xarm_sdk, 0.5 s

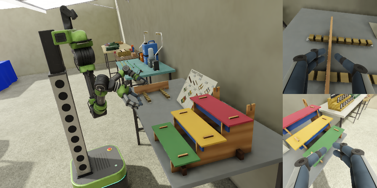R 275 -651 272, 43 -70 -57, -85 -52 0, 14, tips 0 -16 146, 12 15 147, -12 15 147. L 643 161 113, 76 -11 -64, -15 -99 0, 22, tips 0 20 146, 12 -19 146, -12 -19 147. Base. Camera -17 -1588 692, 30 89 -35, 93 -36 -12
right.set_servo_cartesian([275.4, -650.6, 272.1, 179.5, -55.0, -58.0])
right.set_gripper_position(95)
right.move_thumb(0.0, -16.0, 145.9)
right.move_index(11.5, 15.2, 146.7)
right.move_middle(-11.5, 15.2, 146.9)
left.set_servo_cartesian([642.6, 160.6, 113.5, 179.8, -49.9, -8.4])
left.set_gripper_position(148)
left.move_thumb(0.0, 20.1, 145.7)
left.move_index(11.5, -18.7, 146.4)
left.move_middle(-11.5, -19.4, 147.0)
base.move(0.0, 0.0, 0.0)

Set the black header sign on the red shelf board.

right.move_thumb(0.0, -15.2, 145.5)
right.move_index(11.5, 15.3, 146.7)
right.move_middle(-11.5, 15.3, 146.8)
left.set_servo_cartesian([673.8, 156.1, 86.2, 180.6, -50.1, -8.5])
left.set_gripper_position(136)
left.move_thumb(0.0, 19.1, 145.7)
left.move_index(11.5, -17.7, 146.4)
left.move_middle(-11.5, -18.4, 147.0)
base.move(-0.2, -0.2, 0.0)
